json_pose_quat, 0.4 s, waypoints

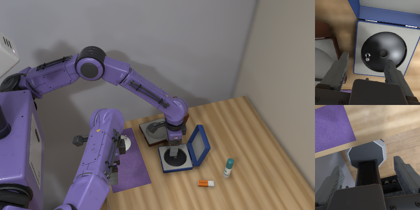R 351 -74 234, 0 0 -100, 0 -100 0, 94. L 605 112 52, 0 0 -100, -8 -100 0, 68. Camera 329 -704 1146, 17 68 -71, 98 -21 4
{"right": {"position": [0.351, -0.074, 0.234], "rotation": [0.000, -1.000, 0.000, 0.001], "gripper": 0.094}, "left": {"position": [0.605, 0.112, 0.052], "rotation": [0.001, -0.999, 0.042, -0.001], "gripper": 0.068}}

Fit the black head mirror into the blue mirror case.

{"right": {"position": [0.351, -0.074, 0.235]}, "left": {"position": [0.571, 0.115, 0.124], "rotation": [0.001, -0.999, 0.046, 0.000], "gripper": 0.094}}
